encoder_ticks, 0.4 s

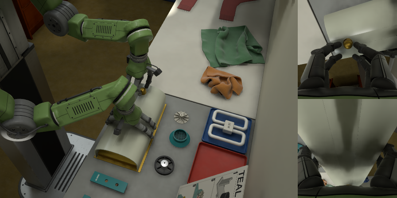R joints -32 -18 34 91 54 -125 -102, 362 32 825, 0 21 -98, -100 0 0, 126, tips 18 -86 139, 18 84 140, -18 82 141, -18 -84 140. L joints -6 -57 81 81 132 132 -147, 343 168 889, 0 -1 -100, -26 -97 1, 28, tips 19 22 147, 18 -22 147, -18 -22 147, -18 22 147. Torso joints 741. Base. Camera 612 -515 1704, -20 60 -77, 94 34 2
1681,1842,2440,3079,2662,629,891,126,18,-86,139,18,84,140,-18,82,141,-18,-84,140,1978,1396,2974,2966,3549,3552,371,28,19,22,147,18,-22,147,-18,-22,147,-18,22,147,741,0,0,2048

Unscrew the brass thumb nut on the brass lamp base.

1680,1844,2438,3077,2659,633,890,126,18,-57,148,18,35,149,-18,12,146,-18,-15,146,1976,1398,2972,2968,3546,3557,391,5,19,14,147,18,-15,147,-18,-14,147,-18,15,147,741,0,0,2048
